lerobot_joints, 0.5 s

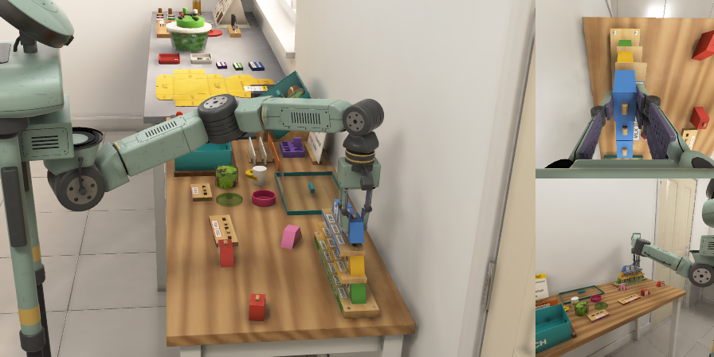R joints -12 108 89 60 74 100 48, 818 -215 171, 0 0 -100, -99 14 0, 31. Torso joints 592. Base. Camera 218 -1609 926, 25 88 -40, 96 -26 3
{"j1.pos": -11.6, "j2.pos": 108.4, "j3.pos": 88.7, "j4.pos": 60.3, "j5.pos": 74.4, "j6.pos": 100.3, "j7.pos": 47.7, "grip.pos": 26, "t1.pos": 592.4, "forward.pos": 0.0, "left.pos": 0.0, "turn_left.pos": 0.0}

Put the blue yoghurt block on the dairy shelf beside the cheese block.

{"j1.pos": -12.2, "j2.pos": 107.3, "j3.pos": 89.2, "j4.pos": 61.9, "j5.pos": 74.9, "j6.pos": 98.9, "j7.pos": 47.0, "grip.pos": 0, "t1.pos": 592.4, "forward.pos": 0.1, "left.pos": 0.1, "turn_left.pos": 0.0}
